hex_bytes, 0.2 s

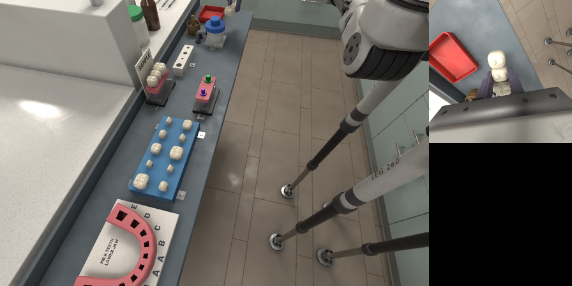R 81 443 983, -1 100 0, 82 1 -57, 30. Base. Camera 1403, -1 84 54, 100 1 0

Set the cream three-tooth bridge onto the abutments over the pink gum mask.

69B8A56A47FE810B53D08800800800
